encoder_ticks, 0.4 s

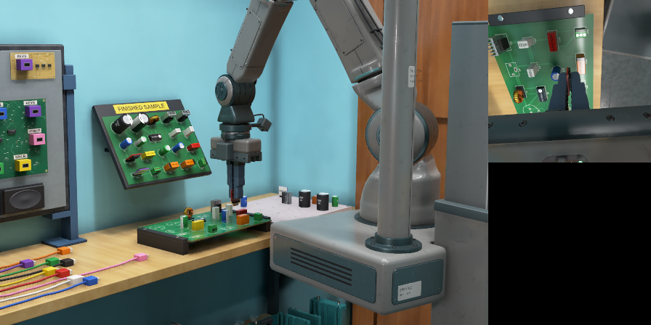R joints -32 24 -18 125 13 34 80, 444 111 85, -1 -1 -100, -97 -25 1, 4. Torso joints 510. Base. Camera -937 1014 407, 82 -55 -15, -56 -83 0
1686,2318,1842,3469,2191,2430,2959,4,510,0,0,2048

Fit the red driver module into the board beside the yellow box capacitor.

1554,2342,1855,3424,2193,2450,3107,0,510,0,0,2048
